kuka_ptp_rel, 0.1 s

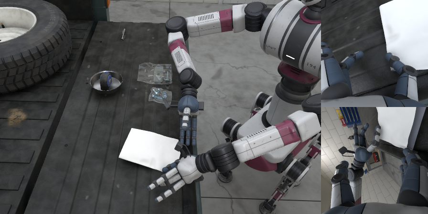R joints 85 52 96 111 23 23 62, 696 -96 83, 71 61 -36, -35 -13 -93, 126, tips 0 -76 145, 23 74 147, 0 74 147, -23 74 147. L joints 107 2 54 39 -16 -23 13, 852 -55 27, 49 -63 -60, -87 -40 -29, 54, tips 0 36 145, 23 -101 130, 0 -35 147, -23 -103 129. Torso joints 119. Camera 1270 353 882, -51 -53 -68, -73 69 2

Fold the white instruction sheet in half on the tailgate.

L: GRIP(52.6)
